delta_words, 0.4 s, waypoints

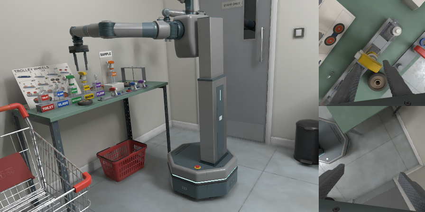R 85 5 2429, 0 100 0, -24 0 97, 125. L -572 155 1741, 0 100 0, 98 0 18, 52. Base. Camera 1222, -2 26 96, 100 8 0

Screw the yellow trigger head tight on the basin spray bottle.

R right 0 tipaway 0 L down 29 ccw 22 B500500500
